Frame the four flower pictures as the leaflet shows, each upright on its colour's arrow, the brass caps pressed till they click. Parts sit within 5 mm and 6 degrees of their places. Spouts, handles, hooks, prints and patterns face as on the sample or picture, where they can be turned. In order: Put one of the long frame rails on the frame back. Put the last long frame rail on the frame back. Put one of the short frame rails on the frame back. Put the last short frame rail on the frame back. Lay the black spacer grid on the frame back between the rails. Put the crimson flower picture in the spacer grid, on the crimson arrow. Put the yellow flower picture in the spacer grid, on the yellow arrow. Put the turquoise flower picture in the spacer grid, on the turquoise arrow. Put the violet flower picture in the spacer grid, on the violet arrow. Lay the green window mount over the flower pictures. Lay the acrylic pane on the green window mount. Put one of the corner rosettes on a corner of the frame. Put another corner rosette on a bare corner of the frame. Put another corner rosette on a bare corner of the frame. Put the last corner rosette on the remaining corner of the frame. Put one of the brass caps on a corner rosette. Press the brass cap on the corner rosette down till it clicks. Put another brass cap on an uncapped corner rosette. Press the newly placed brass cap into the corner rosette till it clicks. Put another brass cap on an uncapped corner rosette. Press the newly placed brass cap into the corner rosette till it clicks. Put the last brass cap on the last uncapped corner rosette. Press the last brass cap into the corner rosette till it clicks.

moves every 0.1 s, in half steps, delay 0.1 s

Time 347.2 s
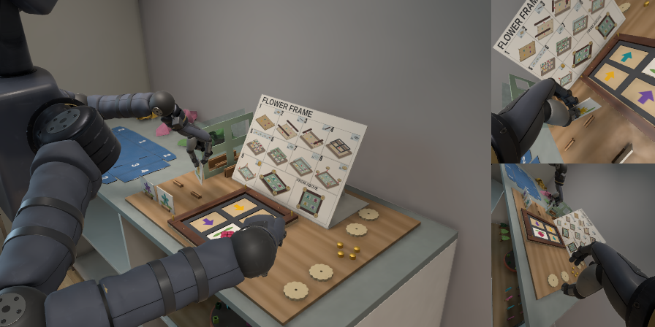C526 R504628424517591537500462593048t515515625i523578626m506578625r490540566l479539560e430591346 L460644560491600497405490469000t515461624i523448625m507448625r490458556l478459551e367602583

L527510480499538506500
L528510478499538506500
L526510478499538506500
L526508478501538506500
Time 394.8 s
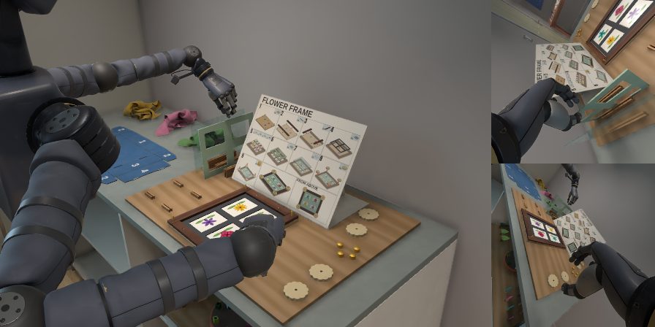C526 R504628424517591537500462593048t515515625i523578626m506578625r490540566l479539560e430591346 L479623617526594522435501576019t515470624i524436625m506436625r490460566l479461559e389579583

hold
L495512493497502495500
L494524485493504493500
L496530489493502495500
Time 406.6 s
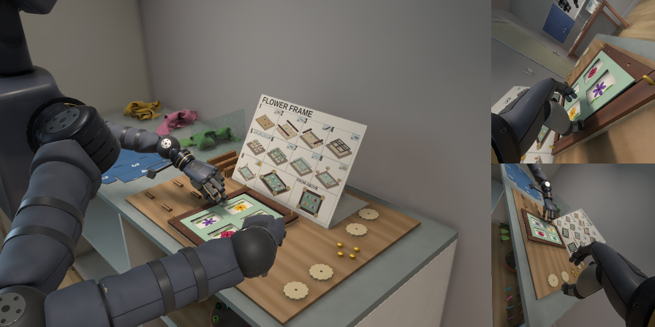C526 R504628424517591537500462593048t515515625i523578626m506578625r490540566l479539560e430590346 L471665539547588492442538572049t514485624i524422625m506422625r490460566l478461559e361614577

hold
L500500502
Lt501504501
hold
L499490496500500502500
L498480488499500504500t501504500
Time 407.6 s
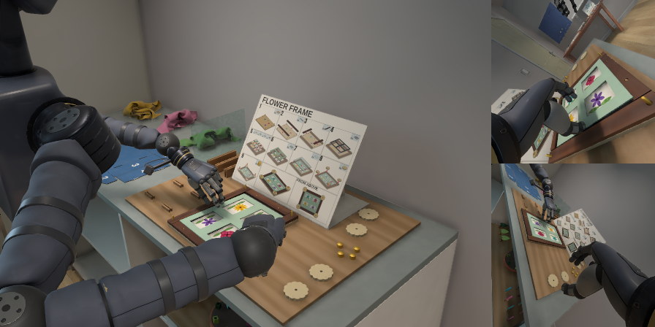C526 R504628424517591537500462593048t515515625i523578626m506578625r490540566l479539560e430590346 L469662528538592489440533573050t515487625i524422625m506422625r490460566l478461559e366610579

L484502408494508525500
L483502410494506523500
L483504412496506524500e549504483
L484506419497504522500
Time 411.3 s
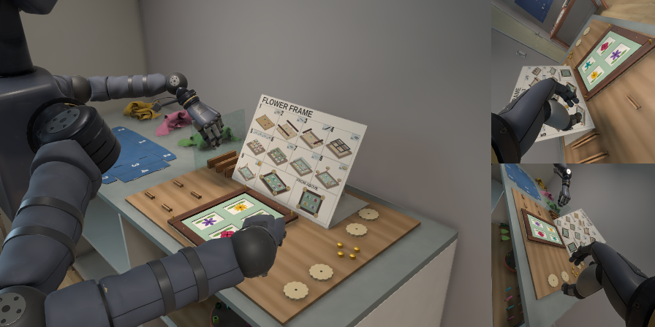C526 R504628424517591537500462593048t515515625i523578626m506578625r490540566l479539560e430590346 L468634585526596512436508576019t515470624i524436626m506436625r490460566l479461560e365588589

L508468604513498494500e520482501
L508470604513498494500e526480500
L508470606513498494500
L506470602513498494500
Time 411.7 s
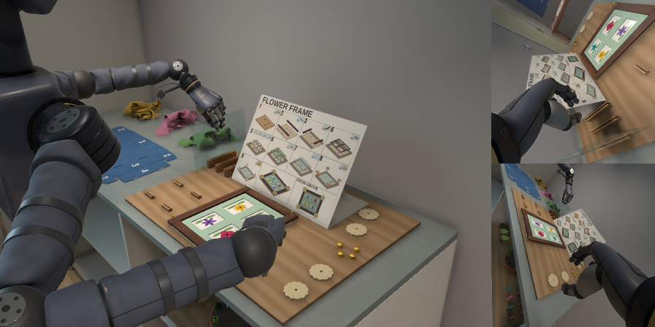C526 R504628424517591537500462593048t515515625i523578626m506578625r490540566l479539560e430590346 L470628608531593521435504576019t515470624i524436626m506436625r490460566l479461560e371584588

L502478593513498494500
L498484579515498492500
L497492546
hold
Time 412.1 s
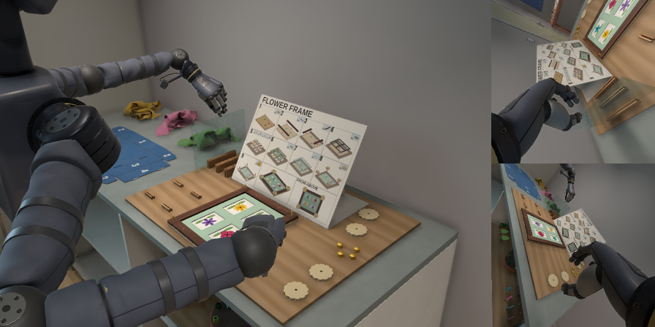C526 R504628424517591537500462593048t515515625i523578626m506578625r490540566l479539560e430590346 L471623626535589530435500576019t515470624i524436626m506436625r490460566l479461560e377581587

hold
hold
L501514494502500500500
L502526490
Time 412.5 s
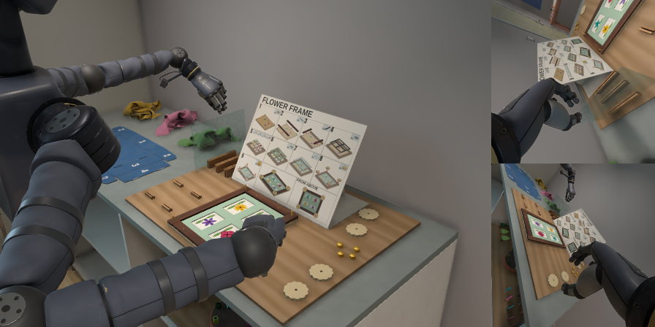C526 R504628424517591537500462593048t515515625i523578626m506578625r490540566l479539560e430590346 L471623627535588531435500576019t515470624i524436626m506436625r490460566l479461560e377582587

L501528492
L501524496500500498500
L500524498
L498522500
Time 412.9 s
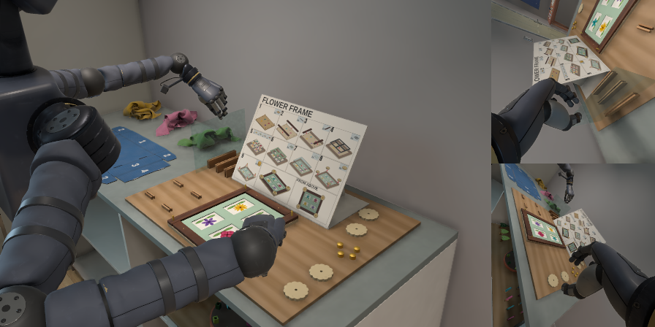C526 R504628424517591537500462593048t515515625i523578626m506578625r490540566l479539560e430590346 L471629626536588531435500576019t515470624i524436626m506436625r490460566l479461560e376585587

L500520500
L500520500
L500514500
L500508500
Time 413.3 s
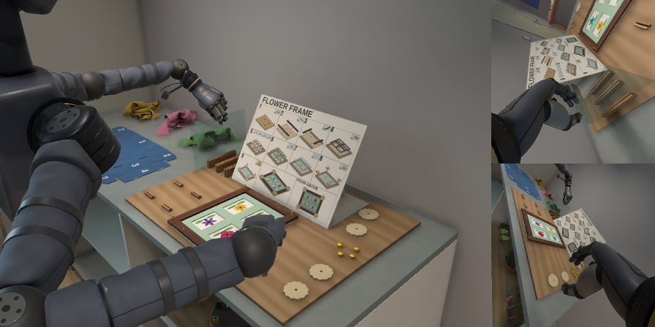C526 R504628424517591537500462593048t515515625i523578626m506578625r490540566l479539560e430590346 L471633626536588531435500576019t515470624i524436626m506436625r490460566l479461560e376587586

hold
hold
Lt500496500i500505500m500504500
Lt500495500i500506500m500505500
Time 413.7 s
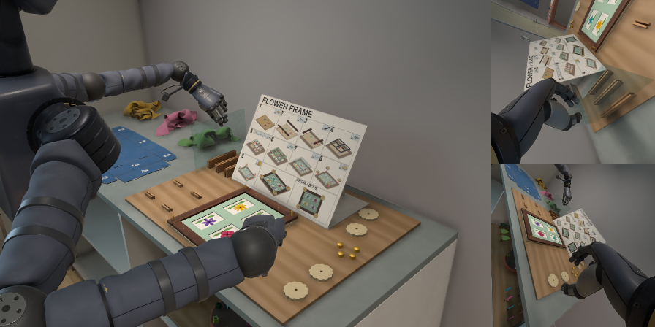C526 R504628424517591537500462593048t515515625i523578626m506578625r490540566l479539560e430590346 L471634626536588531435500576017t515469624i524437626m506437625r490460566l479461560e376587586

Li500506500m500505500
Lt500496500i500506500m500505500
Lt500497500i500506500m500505500
Lt500496501i500506500m500505500
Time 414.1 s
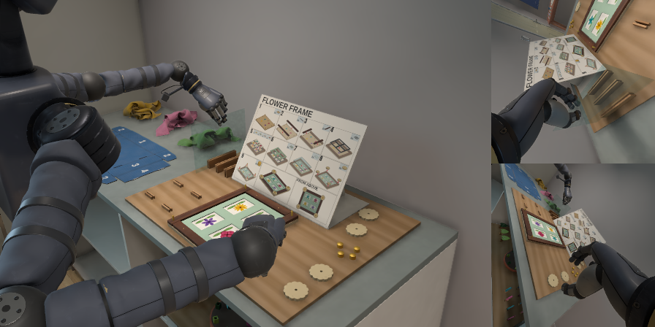C526 R504628424517591537500462593048t515515625i523578626m506578625r490540566l479539560e430590346 L471634626536588531435500576004t516463624i524445626m506444626r490460566l479461560e376587586

Lt499496500i500505499m500506499
Lt500499499i500503499m500501499
Lt501487495i498507497m499505497r500500498l500500499
Lt503474488i496513494m499510494r500500497l500500497
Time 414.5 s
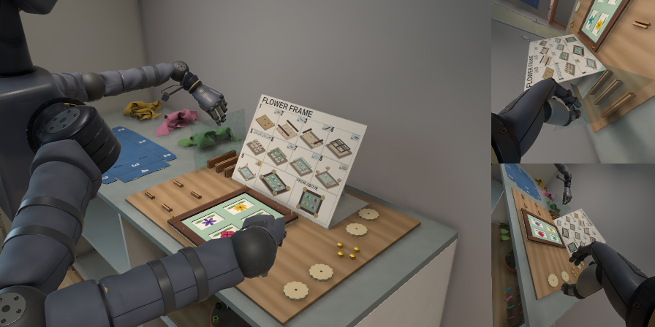C526 R504628424517591537500462593048t515515625i523578626m506578625r490540566l479539560e430590346 L471634626536588531435500576000t515462624i524448626m506447625r490460566l478461559e376587586

Lt504466483i495517492m499514492r500500497l501500497
Lt504468483r500500497
Li495517492m499514492r500500497l501499498
Lr500500497l501499498
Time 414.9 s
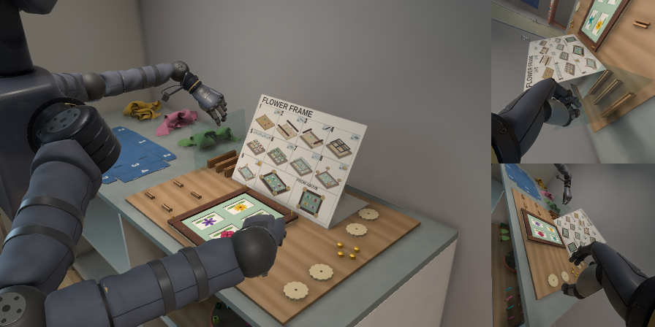C526 R504628424517591537500462593048t515515625i523578626m506578625r490540566l479539560e430590346 L471634626536588531435500576000t515460624i525449625m505448624r490460562l479460556e376587586

L500498500t504468483m500514492r500500497l500500498
L500492500i493517491r500500497l500500498
L498482500
L498464500r500499498l500499498e493476509
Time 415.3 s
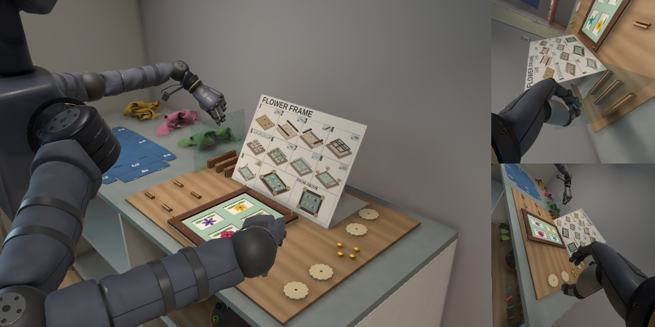C526 R504628424517591537500462593048t515515625i523578626m506578625r490540566l479539560e430590346 L471632626536588531435500576000t516460624i524448625m508448624r490460558l479460553e376586587

L500450500
L500442500
L498446500m497513493r500499499l500499499
L498460500
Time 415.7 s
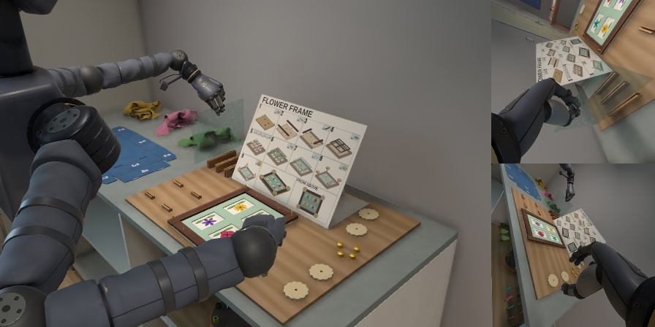C526 R504628424517591537500462593048t515515625i523578626m506578625r490540566l479539560e430591346 L471621626536588531435500576000t516460624i524448625m509448624r490459557l478459552e375581588

L500476500
L500488500r499499499
hold
L500498498
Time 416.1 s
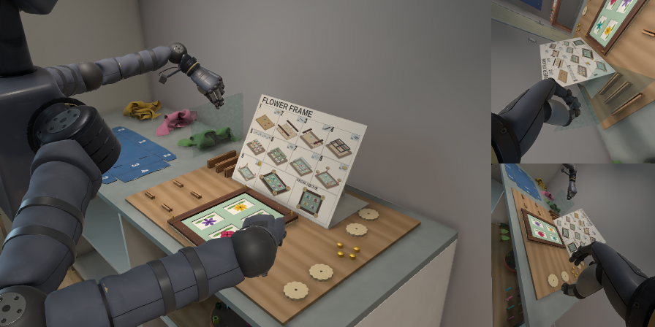C526 R504628424517591537500462593048t515515625i523578626m506578625r490540566l479539560e430591346 L471618626536588531435500576000t516460624i524448625m509448624r490458556l478458551e375579588

hold
hold
hold
L494496487
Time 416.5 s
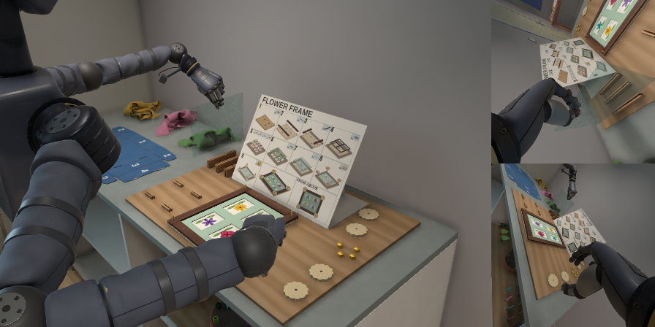C526 R504628424517591537500462593048t515515625i523578626m506578625r490540566l479539560e430591346 L471618626536588531435500576000t516460624i524448625m509448624r490458556l478458551e375579588

L486490470
L474484445
L465476426498502500500
L459474411e422496508
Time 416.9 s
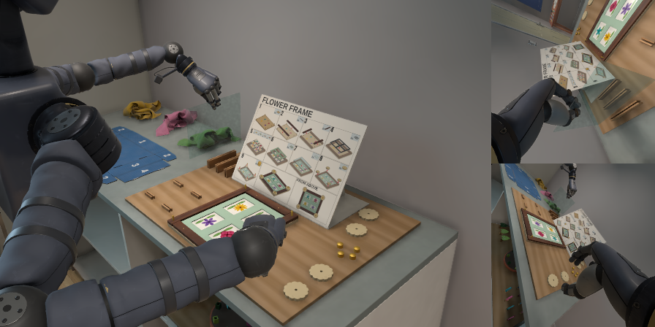C526 R504628424517591537500462593048t515515625i523578626m506578625r490540566l479539560e430591346 L466615615536588531435500576000t516460624i524448625m509448624r490458556l478458551e364580590

L460474405e426486507
L465478401498500500500
L473480403
L487486403498502498500
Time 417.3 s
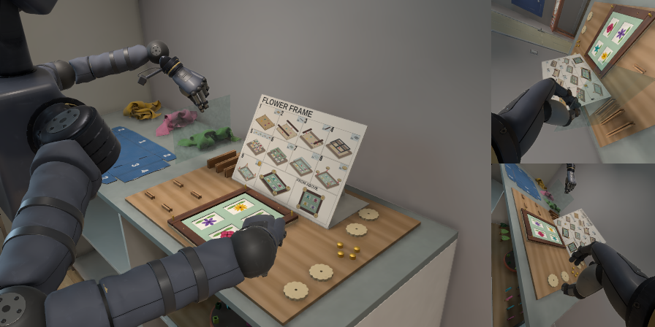C526 R504628424517591537500462593048t515515625i523578626m506578625r490540566l479539560e430591346 L459611595536588530435500576000t516460624i524448625m509448624r490458556l478458551e351578591

L499494405498502498500i495517492m496514492r500499500
L511500405
L521506404496502499500
L533512402t504468483i493513494m497515491
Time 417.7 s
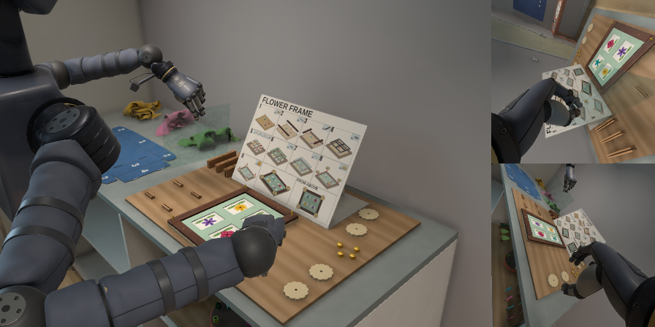C526 R504628424517591537500462593048t515515625i523578626m506578625r490540566l479539560e430591346 L460611574538588529436502577000t516460624i527451625m508447625r490457556l478458551e352579591

L541518403e555506498
L545518404498500498500e563506496
L547518406496502497500
L545520404t506468483i492514494
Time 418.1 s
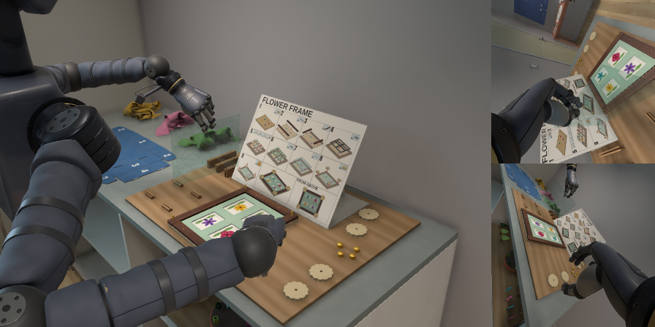C526 R504628424517591537500462593048t515515625i523578626m506578625r490540566l479539560e430591346 L470615554538588527436504577000t515460624i528450625m504447625r490457556l478458551e365581590

L545520404
L545518404498500498500i491515493
L545518404
L545520404498502498500
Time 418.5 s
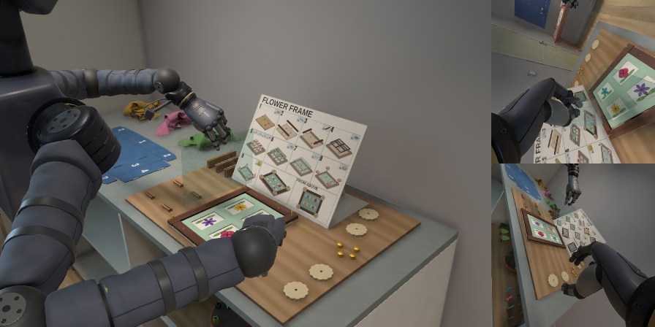C526 R504628424517591537500463593048t515515625i523578626m506578625r490540566l479539560e430591346 L479619533539588526437505577000t515460624i528450625m504447625r490457556l478458551e382586585

L545520406498502498500i491516492
L550518415496500497500
L550518425496500497500
L543516444498502498500t507468483i493518491e552510462
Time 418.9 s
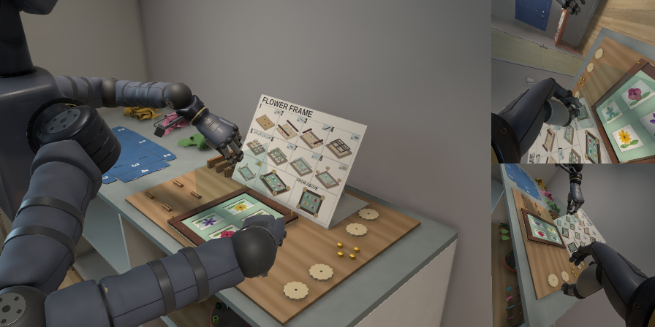C526 R504628424517591537500463593048t515515625i523578626m506578625r490540566l479539560e430591346 L490623515540588524437508577000t515460624i525449626m504448625r490457556l478458551e398591575

L534512463498502498500e535504473
L519504483
hold
hold
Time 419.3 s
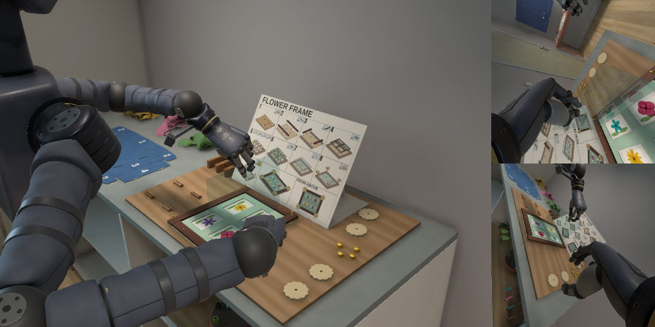C526 R504628424517591537500462593048t515515625i523578626m506578625r490540566l479539560e430590346 L495625510541588523438509578000t515460624i525449626m504448625r490457556l478458551e402592571

hold
hold
L498502500498500498500i494519490
L498506502495500495500
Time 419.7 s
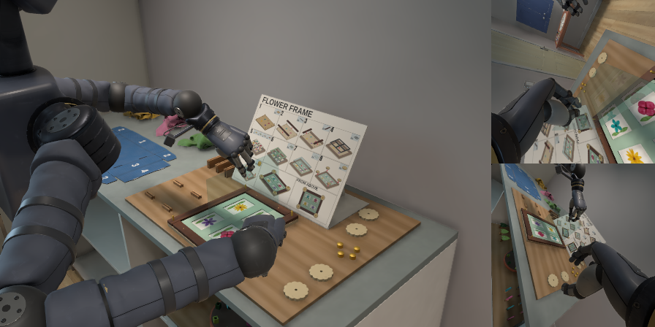C526 R504628424517591537500462593048t515515625i523578626m506578625r490540566l479539560e430590346 L495625509542588523438509578000t514460624i524449626m504448625r490457556l478458551e402592571

L497512504489500490500
L497514506487500490500
L497512506489500490500
L499508504493500493500
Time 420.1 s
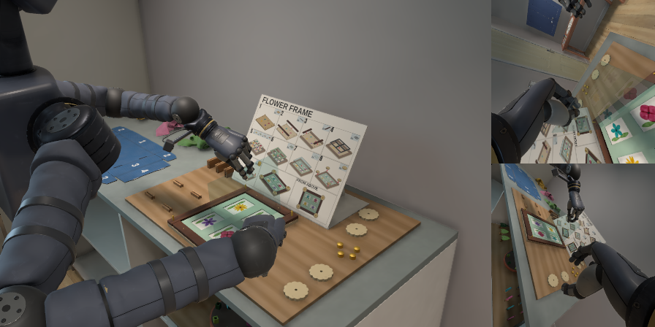C526 R504628424517591537500462593048t515515625i523578626m506578625r490540566l479539560e430590346 L494628510548586515439520576000t514460624i522449626m504448625r490457556l478458551e397597573

hold
hold
hold
hold
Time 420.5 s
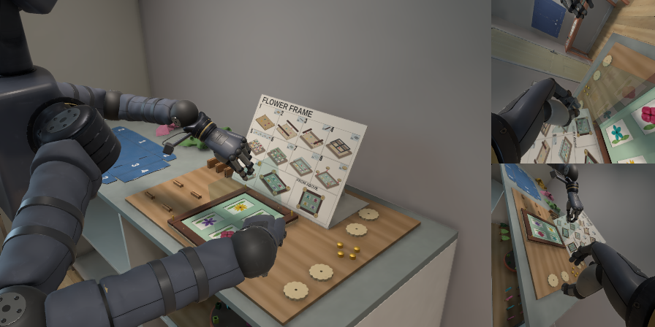C526 R504628424517591537500462593048t515515625i523578626m506578625r490540566l479539560e430590346 L495629510549586515439521576000t514460624i522449626m504448625r490457556l478458551e396598573

L498500500500506500500
L498500500500510502500
L497504504
L493510509500504500500
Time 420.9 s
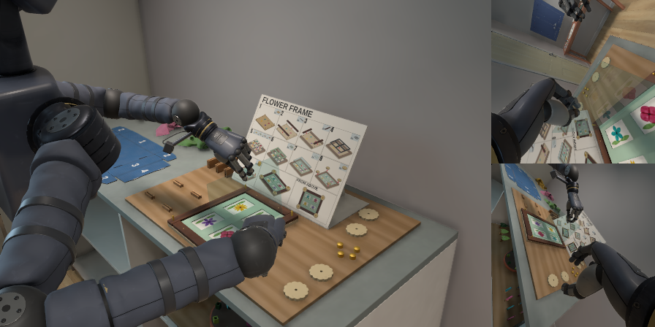C526 R504628424517591537500462593048t515515625i523578626m506578625r490540566l479539560e430590346 L494629510549586513442521579000t514460624i522449626m504448625r490457556l478458551e396597573

L483514518496502497500
L476512527493500495500
L473514532487496490500
L473516530482496487500
